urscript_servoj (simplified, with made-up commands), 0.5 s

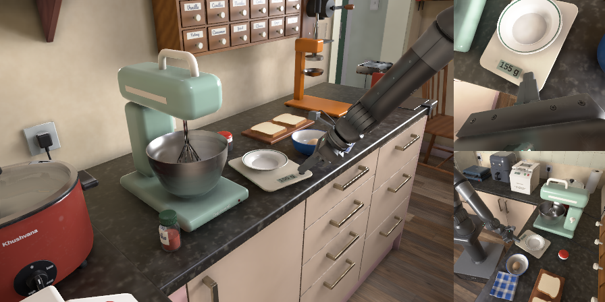R joints 16 14 -5 129 87 22 68, 577 -119 34, 64 13 -76, 20 -98 0, 0. Camera 275 722 510, 50 -75 -43, -84 -54 -4
servoj([0.2867, 0.2434, -0.0887, 2.2489, 1.5100, 0.3790, 1.1937])
rq_move(255)

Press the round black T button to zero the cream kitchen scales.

servoj([0.2718, 0.2019, -0.0954, 2.2532, 1.4144, 0.3778, 1.2906])
